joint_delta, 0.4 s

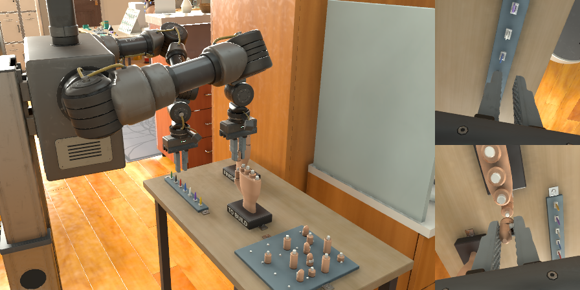R joints 101 -7 -114 80 -67 15 79, 521 23 191, 0 0 -100, -99 -14 0, 17. L joints 95 22 -124 126 -61 -14 107, 381 182 106, 0 0 -100, -99 -15 0, 15. Torso joints 789. Base. Camera -26 -1089 749, 36 85 -39, 92 -40 -1

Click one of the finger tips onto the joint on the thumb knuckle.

R461494481480518471489483 L500500500499500501499500 B500500500
